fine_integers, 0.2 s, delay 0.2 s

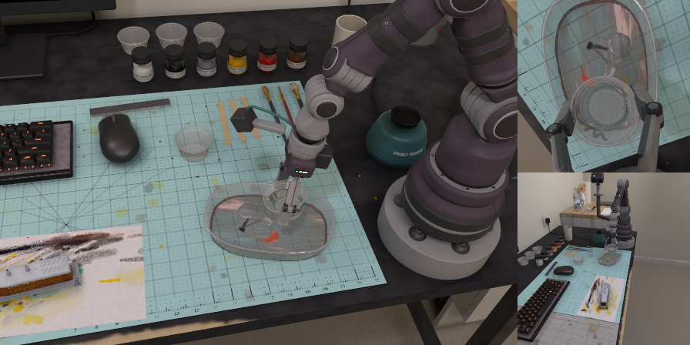R 198 133 69, 13 9 -99, 56 -83 0, 55. Camera -1 585 653, 32 -60 -74, -84 -53 7
19758,13254,6881,-29519,-9013,-2290,5536

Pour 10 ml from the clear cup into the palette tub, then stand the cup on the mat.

19482,13111,6860,-29547,-9020,-2135,5306
